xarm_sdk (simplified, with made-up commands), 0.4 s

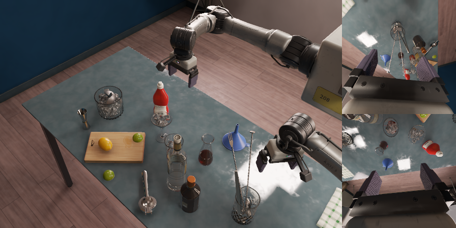R 353 -522 449, 0 0 -100, 0 -100 0, 94. L 443 -43 431, 1 -11 -99, 80 -60 8, 94. Base. Camera 1100 147 1277, -50 -49 -72, -70 72 0
right.set_servo_cartesian([353.4, -521.7, 449.1, 180.0, 0.0, 0.0])
right.set_gripper_position(850)
left.set_servo_cartesian([442.9, -42.5, 431.1, 175.4, 4.7, 52.9])
left.set_gripper_position(850)
base.move(0.0, 0.0, 0.0)

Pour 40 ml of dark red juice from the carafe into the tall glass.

right.set_servo_cartesian([353.8, -521.7, 449.5, 180.0, 0.0, 0.0])
left.set_servo_cartesian([443.4, -42.5, 431.5, 175.4, 4.7, 52.9])
base.move(116.4, 0.1, 0.1)
